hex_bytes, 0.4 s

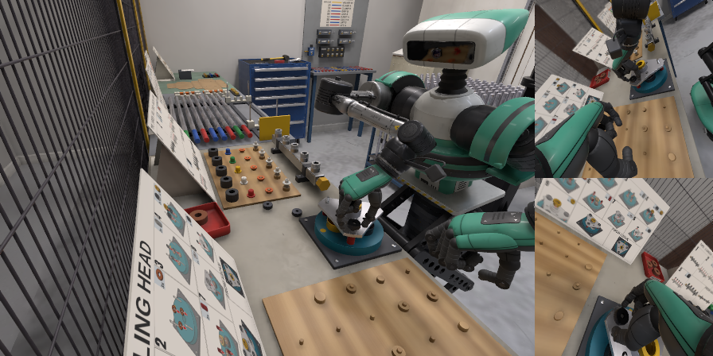R 201 395 511, 0 100 0, -99 0 -13, 23, tips 15 20 124, 15 72 125, 7 43 68, -10 40 59, -22 40 53. L 305 336 316, 1 100 0, 75 -1 -66, 24, tips 17 -20 107, 17 -74 108, 7 -43 74, -10 -40 66, -21 -39 59. Base. Camera 480, 1 48 88, 100 -1 0

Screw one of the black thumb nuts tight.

81E7627F5800800800B6E7FE7E48007FE83B80080080E8248017F98127FB80482C800800800800800800C16800800800800800800800800800800800800800800800800800800
